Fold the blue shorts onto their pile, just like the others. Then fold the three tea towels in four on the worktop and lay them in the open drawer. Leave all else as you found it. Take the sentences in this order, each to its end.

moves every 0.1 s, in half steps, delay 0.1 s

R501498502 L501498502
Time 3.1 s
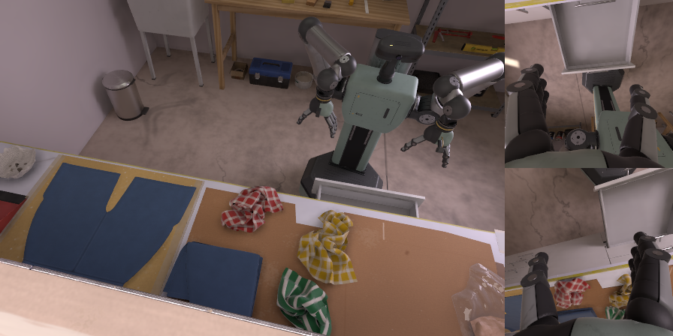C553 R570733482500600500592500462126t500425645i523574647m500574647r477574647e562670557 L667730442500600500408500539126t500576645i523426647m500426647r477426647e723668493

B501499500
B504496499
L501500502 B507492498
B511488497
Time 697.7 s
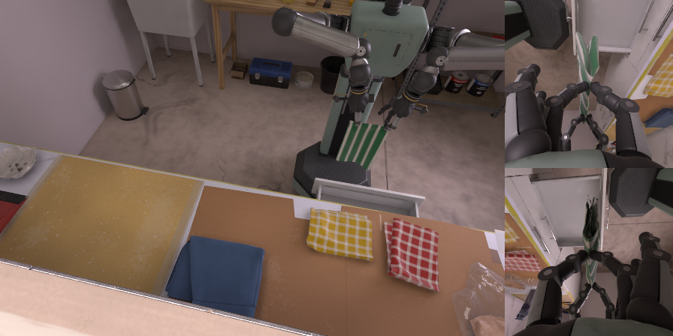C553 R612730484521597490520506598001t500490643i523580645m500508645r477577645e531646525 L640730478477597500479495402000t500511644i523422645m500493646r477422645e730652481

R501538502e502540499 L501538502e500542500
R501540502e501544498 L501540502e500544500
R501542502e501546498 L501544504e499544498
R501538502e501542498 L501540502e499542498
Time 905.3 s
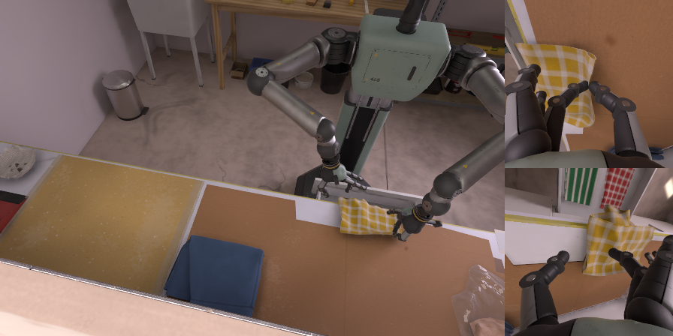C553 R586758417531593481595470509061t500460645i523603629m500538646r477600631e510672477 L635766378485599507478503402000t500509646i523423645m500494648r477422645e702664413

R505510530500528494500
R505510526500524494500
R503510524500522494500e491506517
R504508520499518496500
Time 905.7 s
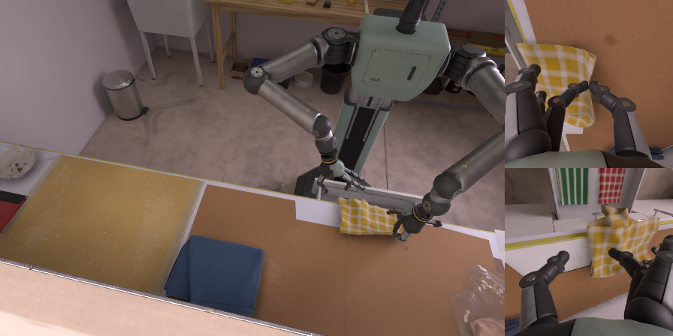C553 R586761422532592475593465490061t500460645i523603629m500538646r477600631e506676483 L635766378485599507478503402000t500509646i523423645m500494648r477422645e702664413

R505506515499514496500
R505506515501510498500
R503504512499508498500
hold
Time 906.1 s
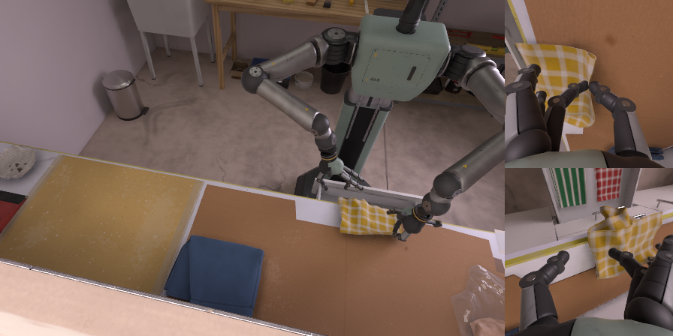C553 R587763425531591472591463481061t500460645i523603629m500538646r477600631e505677485 L635766378486599507478503402000t500509646i523423645m500494648r477422645e702664413

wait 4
R502498501
hold
hold
hold
R501500502499500498500t500504500m500497500r500502498
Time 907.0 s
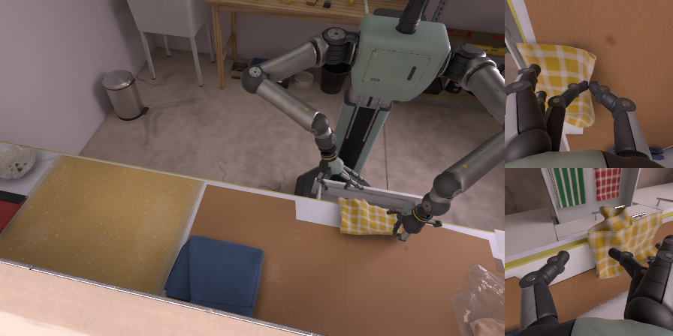C553 R587763426531591471590462480061t500460645i523603629m500538646r477600631e504677486 L635766378486599507478503402000t500509646i523423645m500494648r477422645e702664413

R501500502498500494500t500505500m500495500
R498500501500500492500t500505500
R498502501499500488500t500505500m500495500
R498506501495500485500t500505500m500495500r500503497
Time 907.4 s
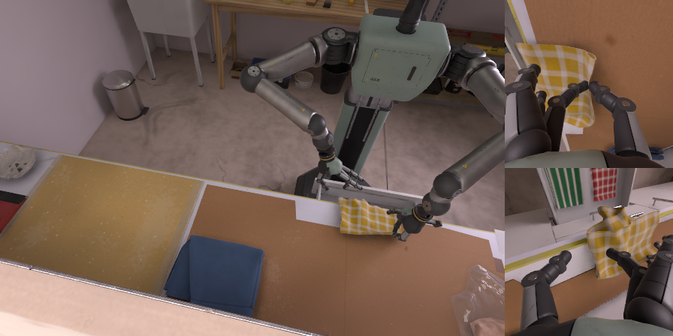C553 R587763426536589471589458480053t500464645i523603629m500534646r477599632e503678488 L635766378485599507478503402000t500509646i523423645m500494648r477422645e702664413

R498508501495500485500t500505500m500495500
R498508499495500485500t500506499i500499501m500491499r500503498
R498512499495502483500t500501500i500500499m500499500r500503497
R499514498497500482500t500505499i500499500m500494499
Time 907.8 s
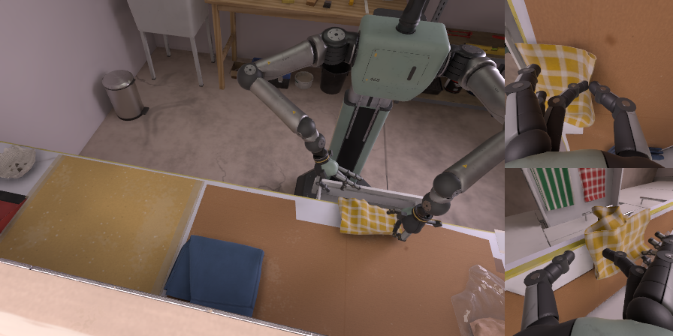C553 R586766425547582468582446482040t500469645i523602629m500527646r477601631e500682497 L635766378485599507478503402000t500509646i523423645m500494648r477422645e702664413

R499516498497500484500t500500501i500501499m500502500r500502498
R499518496495500485500i500502498
R499520498495500483500t500499500i500503498
R499520498495500483500i500504497
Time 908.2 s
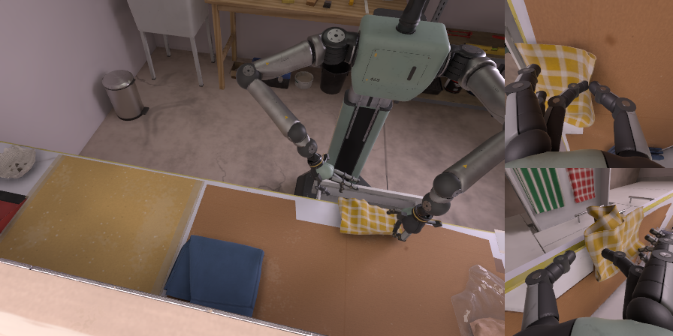C553 R586769424556576466576437483040t500470645i523600632m500528646r477602629e499685500 L635766378485599507478503402000t500509646i523423645m500494648r477422645e702664413

R501520498495502485500i500503497
R517524493496500487500i500501499
R532530489497500488500i500501499
R536528487498500492500
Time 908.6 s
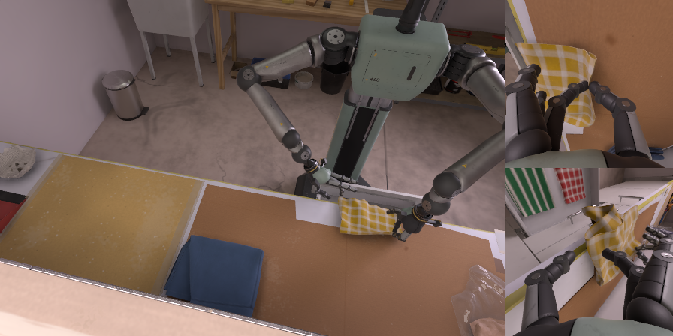C553 R588774422564568464568428485041t500470645i523601631m500528646r477602629e500689502 L635766378486599507478503402000t500509646i523423645m500494648r477422645e702664413

R531522491499500496500
R523516493499500498500
R516510497 L501498504
hold
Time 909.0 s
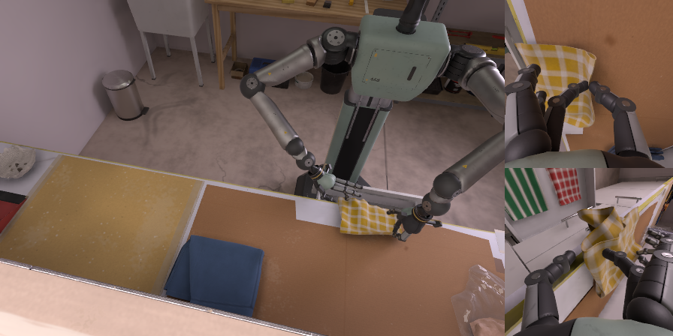C553 R594779420567565464565426486041t500470645i523601630m500528646r477602629e503695497 L635766378486599507478503402000t500509646i523423645m500494648r477422645e702664413

R502500501
hold
R502498501
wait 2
Rt500503500i500501499m500498500
Rt500505500m500496500
hold
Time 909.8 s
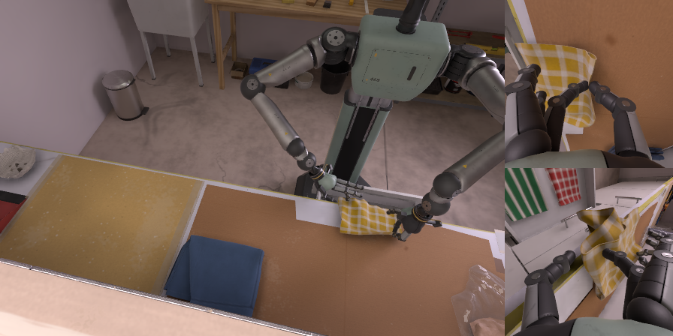C553 R595780420566565464565426486039t500471645i523601631m500528646r477602629e503695497 L635766378486599507478503402000t500509646i523423645m500494648r477422645e702664413

Rt500505500m500496500
Rt500504500i500502498m500496500
Rt500504500
Rt500504500m500496500
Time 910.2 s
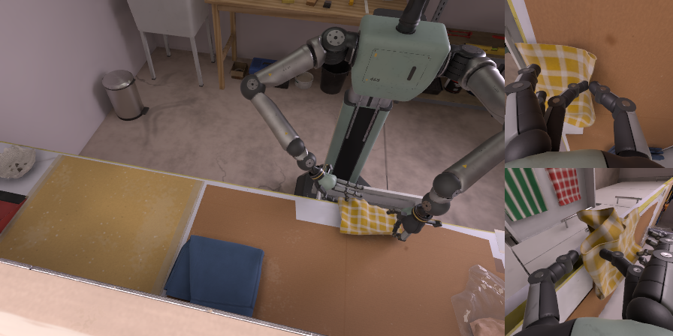C553 R595780420566565464565426486028t500476645i523600631m500522646r477602629e503695497 L635766378486599507478503402000t500509646i523423645m500494648r477422645e702664413

Rt500504500
Rt500504500m500496500
Rt500504500
Rt500504500m500496500
Rt500504500
Rt500504500m500496500
Rt500504500
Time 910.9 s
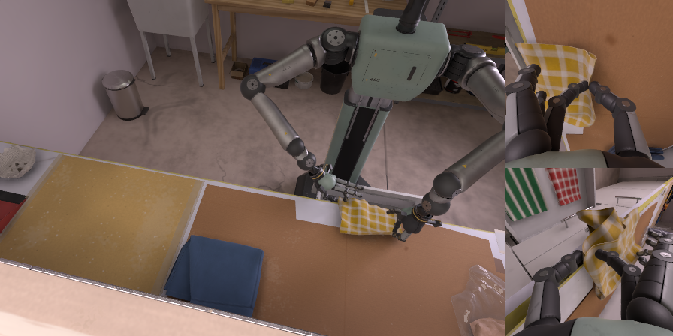C553 R595780420566565464565426486015t500483645i523600631m500516646r477602629e503695497 L635766378486599507478503402000t500509646i523423645m500494648r477422645e702664413

Rt500504500m500496500
Rt500504500
Rt500504500m500496500
Rt500504500m500496500
Rt500504500
Rt500504500m500496500
Rt500505500m500495500
Rt500505500
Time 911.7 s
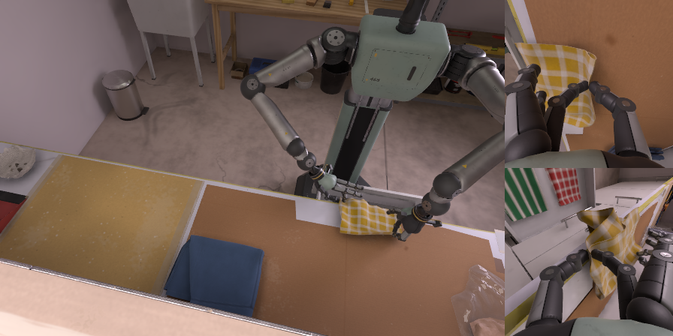C553 R595780420566565464565426486002t500491646i523600631m500510648r477602629e503695497 L635766378486599507478503402000t500509646i523423645m500494648r477422645e702664413

Rt500506499m500493499
Rt500505499m500498499
Rt500511495i500501499m500483493r500498502
Rt500519489i500498501m500470483r500494505
Rt500526484i500495504m500461475
Ri500494505r500494505
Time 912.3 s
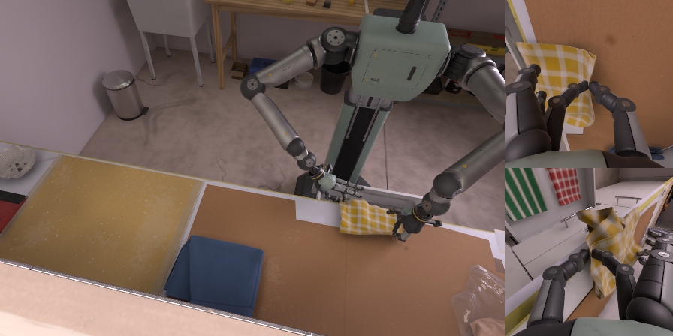C553 R595780420566565464565426486000t500493646i523597634m500510648r477599632e503695497 L635766378486599507478503402000t500509646i523423645m500494648r477422645e702664413

Rt500525485i500495503r500494505
Ri500497502r500493505
Ri500498502r500493505
Ri500494503r500494504
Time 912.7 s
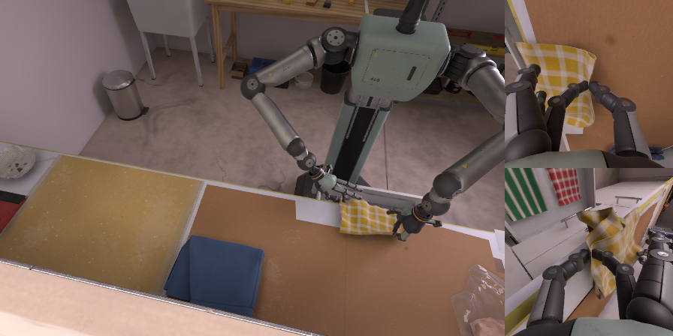C553 R595780420566565464565426486000t500493646i523591639m500510648r477592638e503695497 L635766378486599507478503402000t500509646i523423645m500494648r477422645e702664413

Ri500496502r500494504
Ri500499500
hold
hold
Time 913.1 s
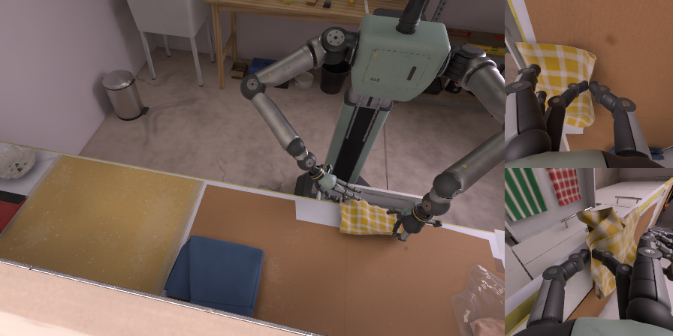C553 R595780420566565464565426486000t500493646i523583644m500510648r477585642e503695497 L635766378486599507478503402000t500509646i523423645m500494648r477422645e702664413

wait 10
L502502501t500478487i500497499m500535477r500498499
L502504501t500494494i500488494m500514489r500488494
L501506502t500514498i500482490m500488497r500486492
L501508502t500520499i500486492m500478498r500480486
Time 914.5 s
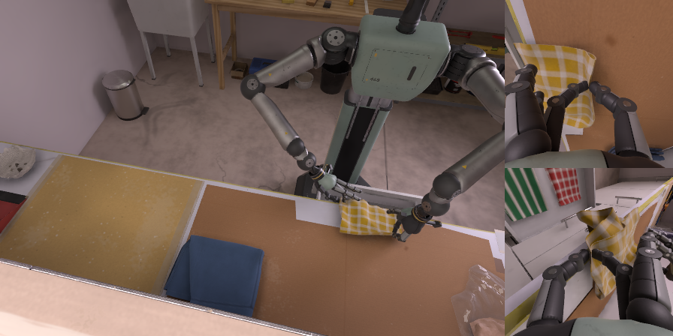C553 R595780420566565464565426486000t500493646i523583644m500510648r477585642e503695497 L635767378485599507478503402000t500509645i523415642m500493647r477415642e702664413

L503508503t500523501i500488491m500476500r500485489
L502508501t500514501m500485501r500489491
L502506501t500506500m500495500r500495496
L501504502t500501500i500497498
